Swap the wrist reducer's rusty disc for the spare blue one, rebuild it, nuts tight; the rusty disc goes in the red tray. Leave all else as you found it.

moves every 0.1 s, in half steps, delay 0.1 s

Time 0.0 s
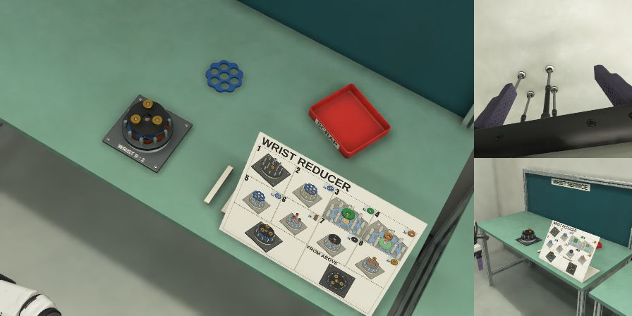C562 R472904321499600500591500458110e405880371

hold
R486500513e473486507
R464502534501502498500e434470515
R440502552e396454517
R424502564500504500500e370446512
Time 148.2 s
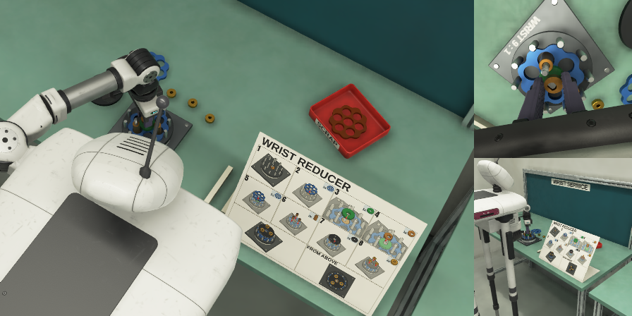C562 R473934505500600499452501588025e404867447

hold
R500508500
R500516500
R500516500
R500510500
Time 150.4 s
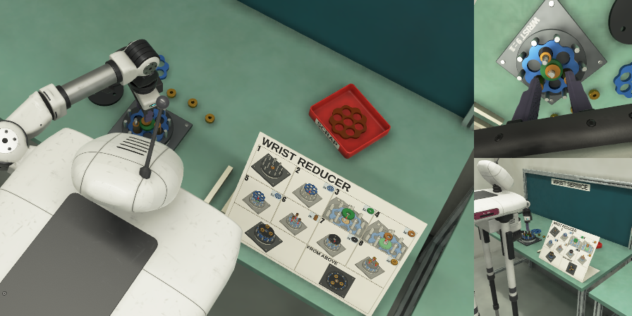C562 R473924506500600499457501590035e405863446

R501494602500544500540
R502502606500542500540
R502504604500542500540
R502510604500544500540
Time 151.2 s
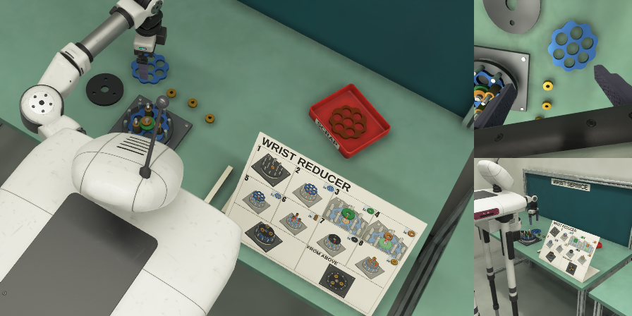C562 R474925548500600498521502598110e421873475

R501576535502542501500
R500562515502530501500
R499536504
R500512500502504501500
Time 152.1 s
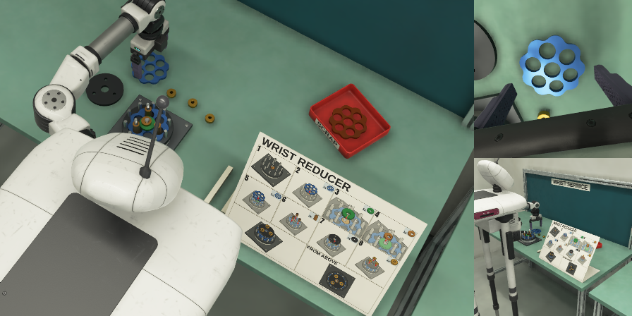C562 R474942556500600499552501585110e424883481

R500540500
R500540500
R500526500
R500518500
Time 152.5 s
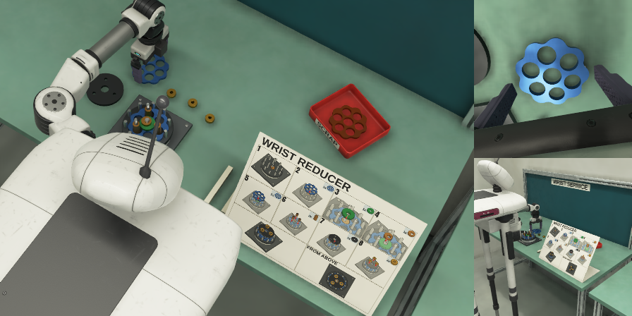C562 R474948556500600499552501585110e424886481

R500512500
R500506500
hold
hold
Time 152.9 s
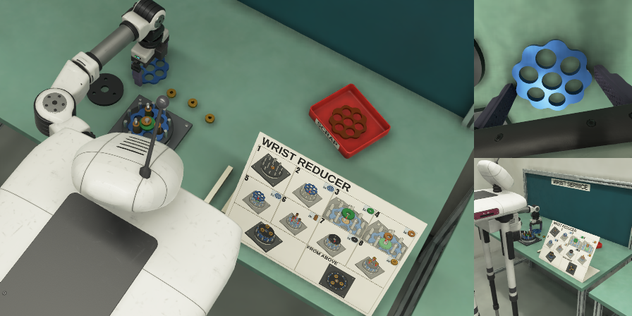C562 R474951556500600499552501585110e424888481

R500500500500500500460
R500500500500500500460
R500500500500500500460
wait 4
R500500500500500500460
R500500500500500500490
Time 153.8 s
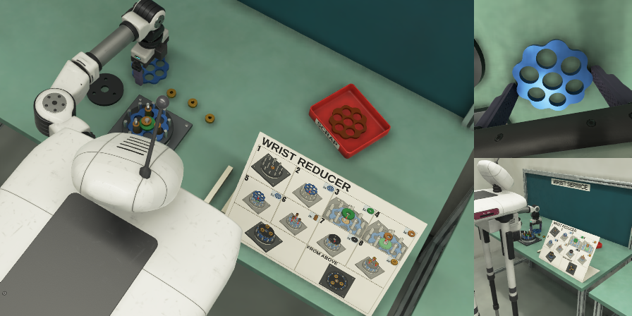C562 R474951556500600499552501585103e424888481

R500500500500500500490
R500500500500500500490
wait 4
R500474500
R501444498
R498418491
R500404479
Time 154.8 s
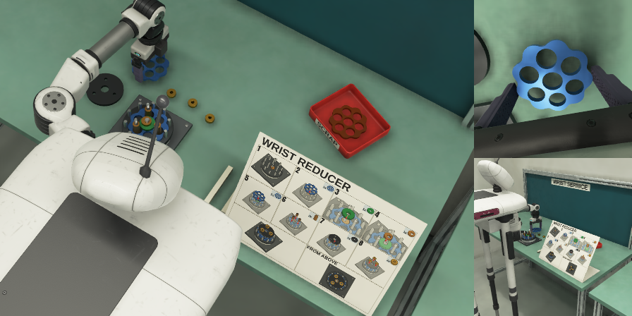C562 R474945556500600499552501585103e424885481

R502408457
R502422434
R501448415
R500470402
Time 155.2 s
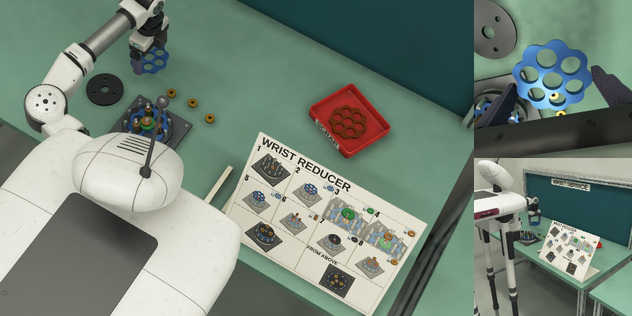C562 R474927547500600500552500585103e420875475

R501488397
R502498395
R501504392
R500506396
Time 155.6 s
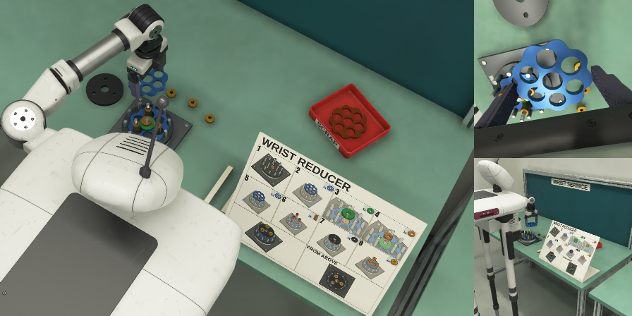C562 R474923526500600500552500585103e410872461

R501504413
R502504434
R502502463
R501500488
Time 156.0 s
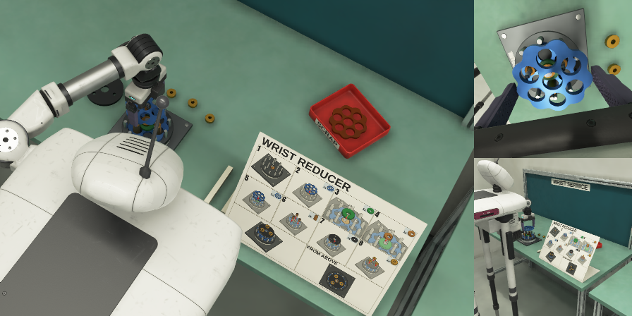C562 R474924507500600499552501585103e404871450

hold
hold
R500510500
R501520498
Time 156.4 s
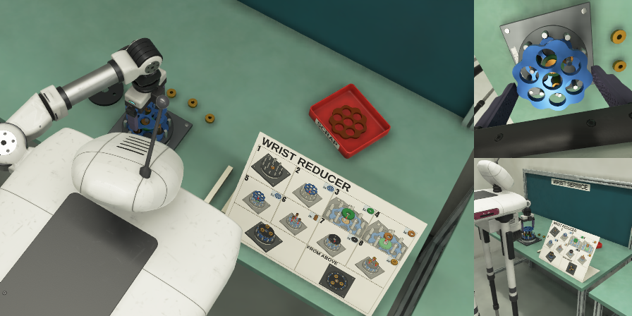C562 R474924505500600499552501585103e403872449

R502526499
R500526500
R500524500
R500518500
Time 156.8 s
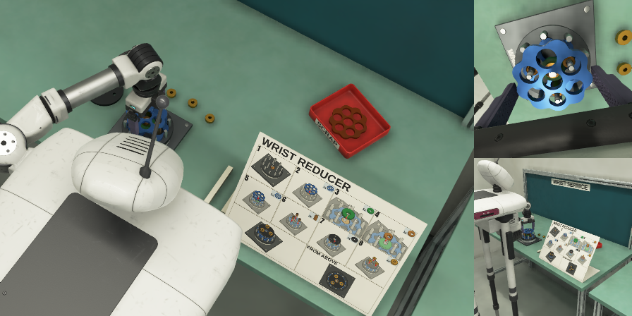C562 R474930505500600499552501585103e403874450

R500514500
R498512501
R498510501
R500508500
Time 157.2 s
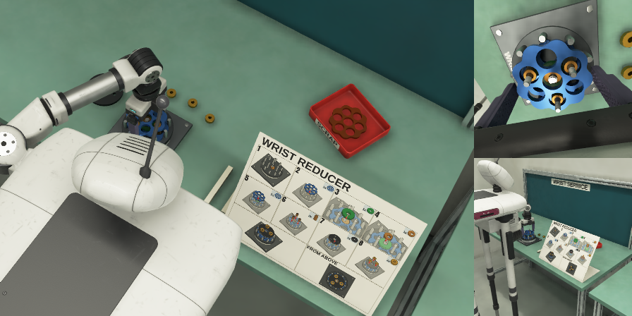C562 R474933505500600499552501585103e402876450

R501506498
R500504500
hold
hold
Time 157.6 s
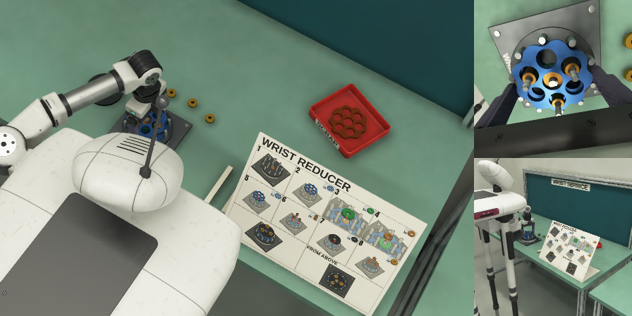C562 R474935505500600499552501585103e402877450

hold
R500502500
R500506500
R500508500
R500506500
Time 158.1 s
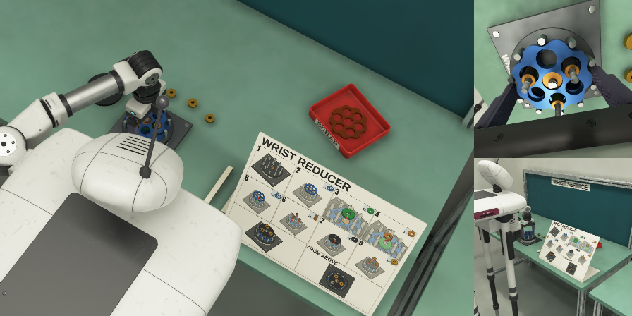C562 R474936505500600499552501585103e402877450

hold
hold
R500502500500500500510
R500500500
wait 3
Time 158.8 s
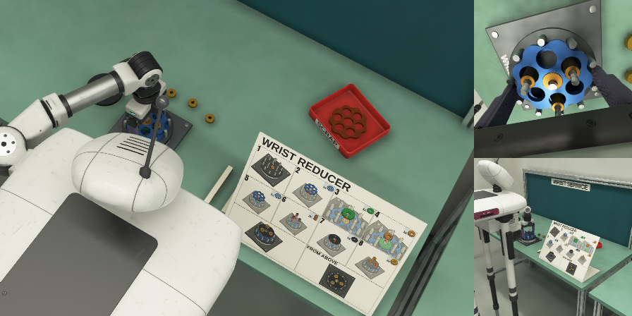C562 R474937505500600499552501585103e402878450

hold
hold
hold
R501474498
R500446500
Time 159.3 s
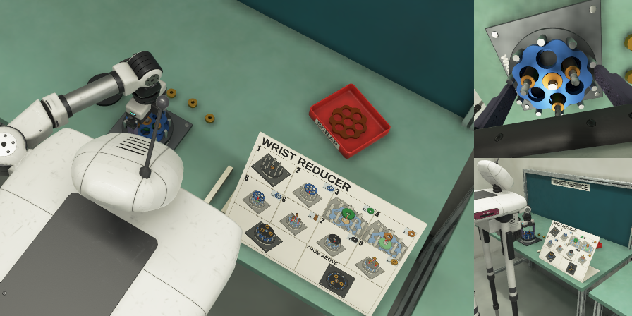C562 R474936505500600499552501585110e402878450

R497428503
R489428511
R463452537
R438480566
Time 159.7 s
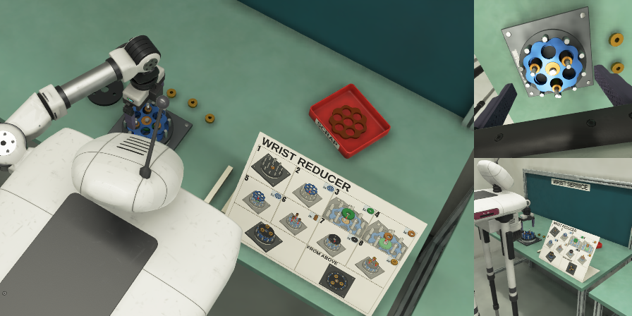C562 R472922507500600499552500585110e403871449

R426500579
R426508581
R426520579
R429534578
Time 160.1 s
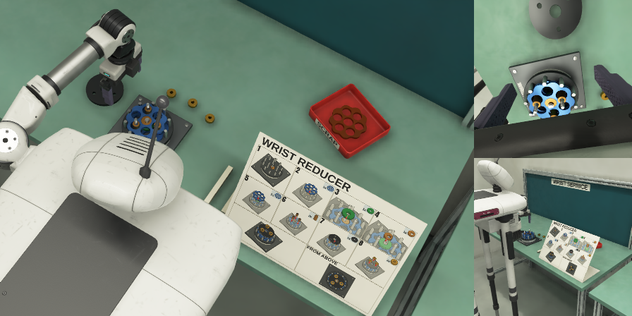C562 R457922524500600499552501585110e404873451

R440558567
R453578551
R471580529
R488568513
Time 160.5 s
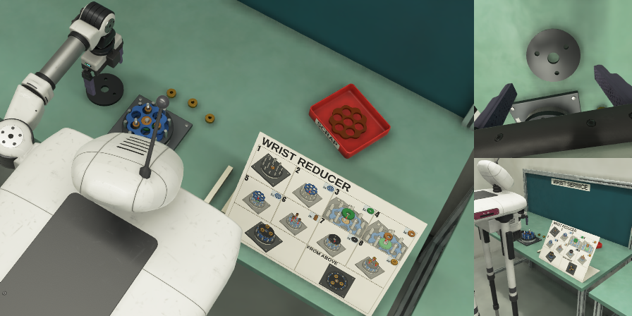C562 R445935537501600498552501585110e405880456

R497540503
R499514502
hold
hold
R500522500
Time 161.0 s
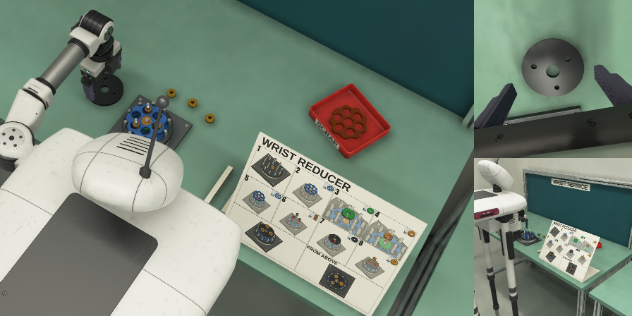C562 R444942538500600499552501585110e405885457

R500540500500498500500
R500538500
R500526500
R500518500
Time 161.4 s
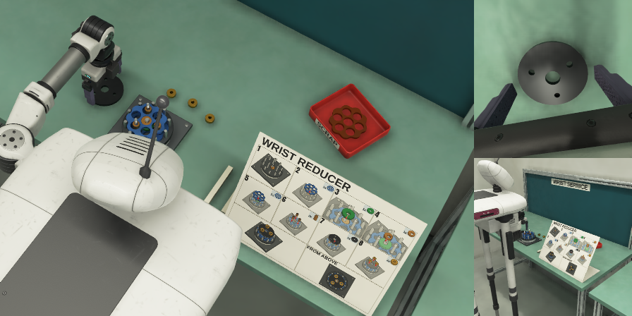C562 R444948538500600499551501586110e404888457

R500512500
R500506500
R500502500
hold
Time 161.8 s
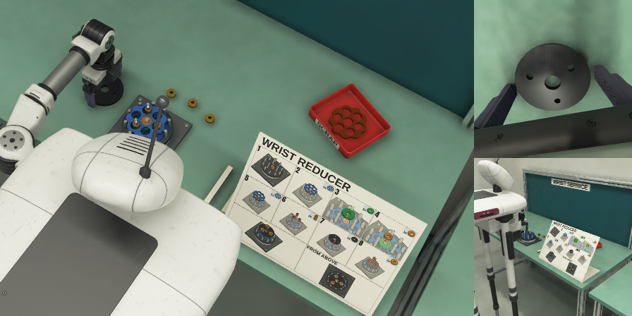C562 R444951538500600499552501586110e404889457

R500500500500500500460
R500500500500500500460
R500500500500500500460
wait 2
R500500500500500500460
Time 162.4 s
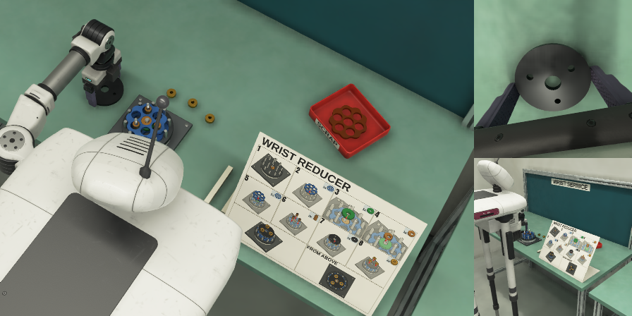C562 R444951538500600499552501586100e404889457

R500500500500500500490
R500500500500500500490
R500500500500500500490
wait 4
R500470500
R502440499
R508412492
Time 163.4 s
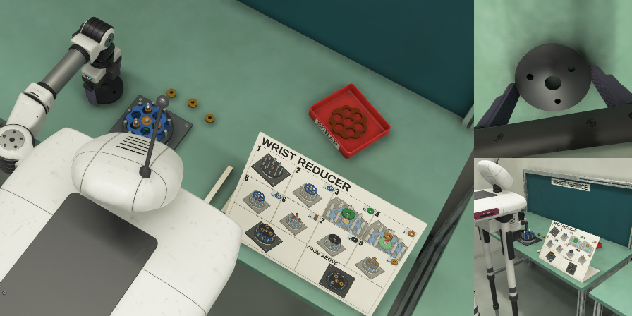C562 R444947538500600499552501586099e404888457

R518400480
R536408460
R553428442
R565456429500502500500
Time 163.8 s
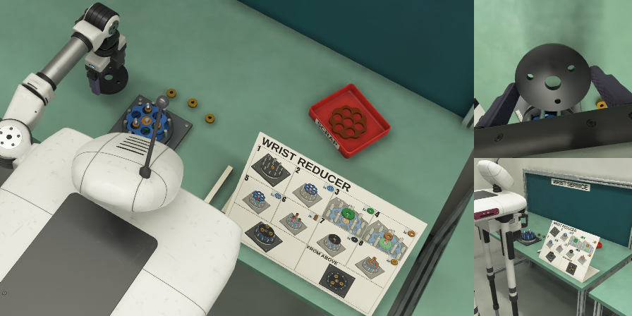C562 R450927532500600499551501586099e404878455

R572480420
R577496417
R576504419
R567506431
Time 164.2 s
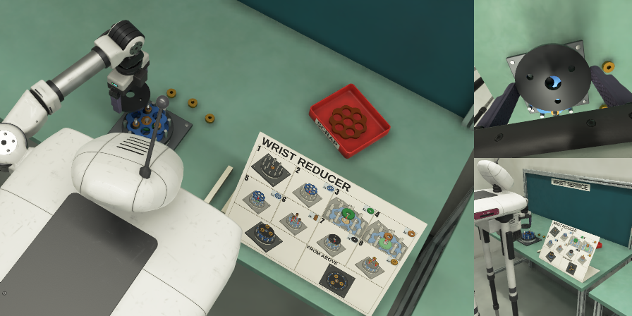C562 R465923515499600500552501585099e403873450

R550506447
R529502471
R509500490
hold
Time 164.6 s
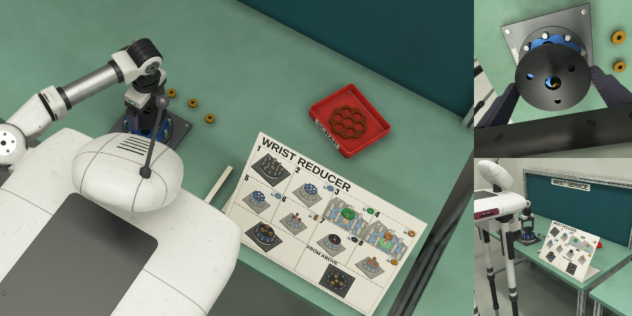C562 R474924505500600499552501585099e403872449

R500500500
hold
R500502500
R499506502
R499510502
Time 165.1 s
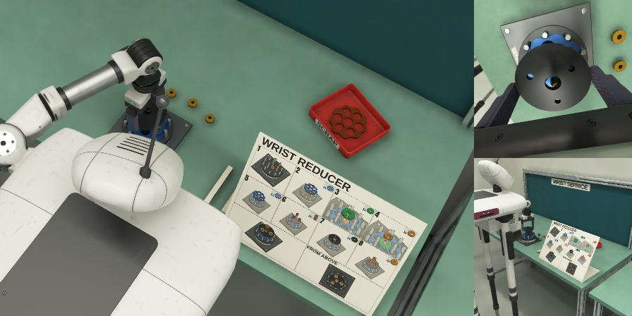C562 R474924505500600499552501585099e403872449

R500510500
R500510500
R500508500
R500506500
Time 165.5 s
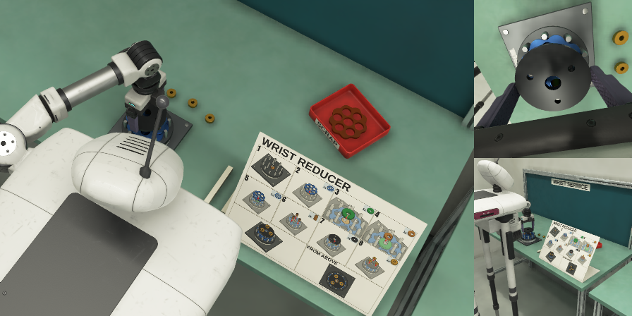C562 R474927505500600499552501585099e403873449

hold
hold
hold
R500506500
R500516500
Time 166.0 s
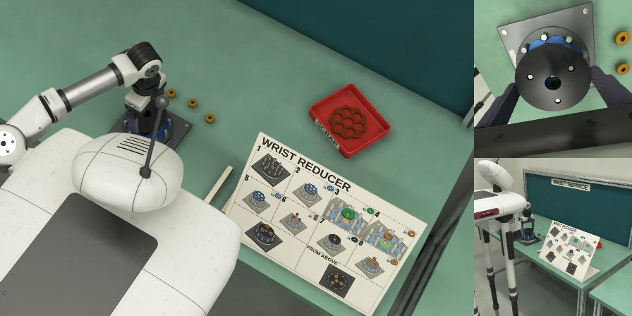C562 R474928505500600499552501585099e403874449

R500518500
R500514500
R500514500
R500516500
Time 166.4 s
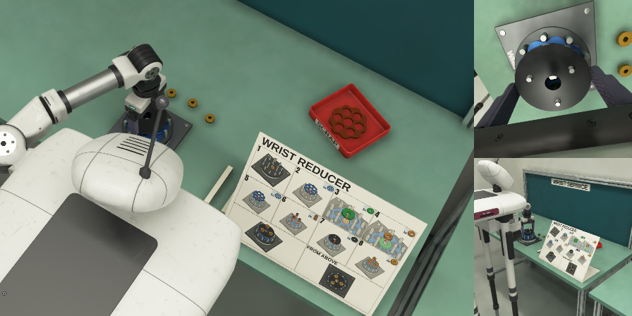C562 R474930505500600499552501585100e403875450

R500506500
hold
R500502500500500500500
hold
R500502500500500500511
hold
R500500500
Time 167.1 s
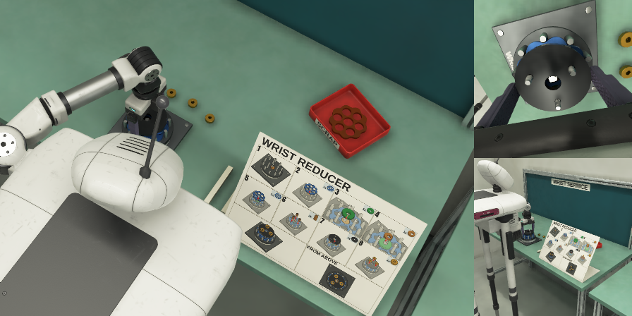C562 R474932505500600499552501585099e402876450

hold
hold
hold
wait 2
R500476500500498500500
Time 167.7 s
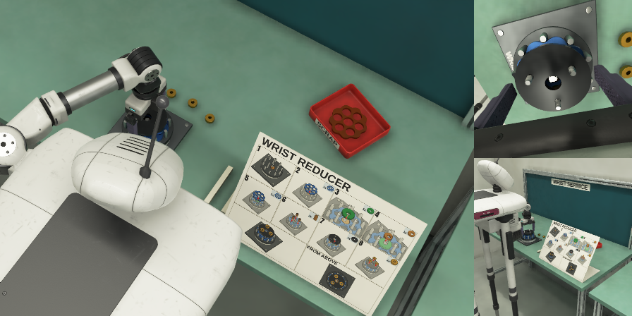C562 R474932505500600499552501585110e402876450

R501452504500492500460
R511446522500470500460
R523454546500446500460
R534478572500434500500
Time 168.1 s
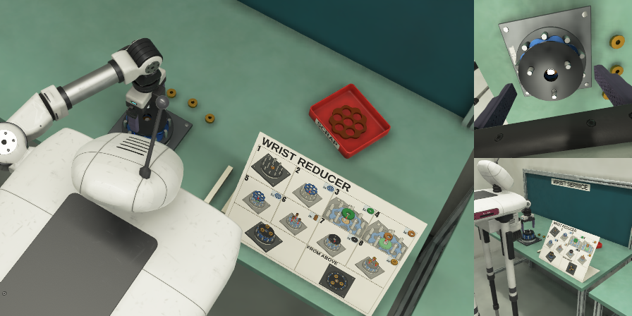C562 R475924507500600499543500590110e404871451

R541502586500430500460
R542524588500424500460
R541540586500418500466
R531562569502416501500
